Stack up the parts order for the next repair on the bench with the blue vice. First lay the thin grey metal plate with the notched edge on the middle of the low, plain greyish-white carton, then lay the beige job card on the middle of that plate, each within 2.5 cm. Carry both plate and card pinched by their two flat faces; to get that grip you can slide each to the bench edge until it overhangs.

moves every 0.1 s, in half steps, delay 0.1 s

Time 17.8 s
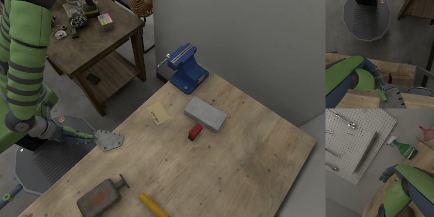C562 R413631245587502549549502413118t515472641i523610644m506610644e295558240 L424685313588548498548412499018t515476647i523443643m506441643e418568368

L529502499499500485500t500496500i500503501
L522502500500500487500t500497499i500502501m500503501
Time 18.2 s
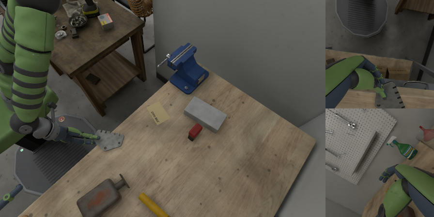C562 R413631245587502549549502413118t515472641i523610644m506610644e295558240 L429685312591541498541409499009t515470646i523446644m506446644e419570366

L501498502t500495500i500499500m500505500
Lt499495500m500499500
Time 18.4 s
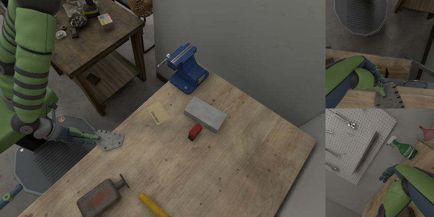C562 R413631245587502549549502413118t515472641i523610644m506610644e295558240 L429685313591541498541409499006t515467646i523446644m506447645e419570366

Lt500499500i500501500m500502499
Lt501487499i498509497m500506497
Lt502473496i497517493m499512495
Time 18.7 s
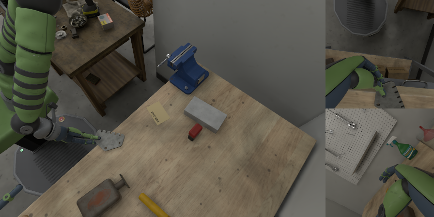C562 R413631245587502549549502413118t515472641i523610644m506610644e295558240 L429685313591540498540409499002t515465646i523448644m506448644e419570366

Lt503463493i496521490m499514493
hold
Lt504464492m500514493
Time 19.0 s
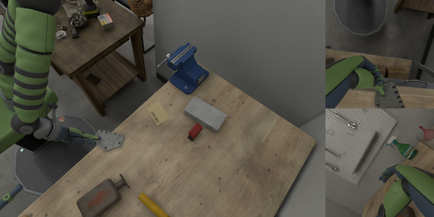C562 R413631245587502549549502413118t515472641i523610644m506610644e295558240 L429685313592540498540408499001t515464646i523448644m507448644e419570366

hold
L498500501
L498502501
hold
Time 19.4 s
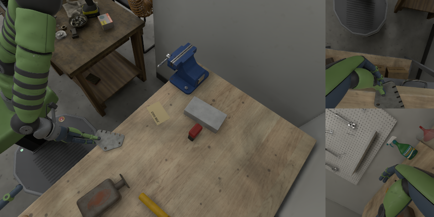C562 R413631245587502549549502413118t515472641i523610644m506610644e295558240 L429685313592540498540408499001t515464646i523448644m507448644e420570366

L498500501
hold
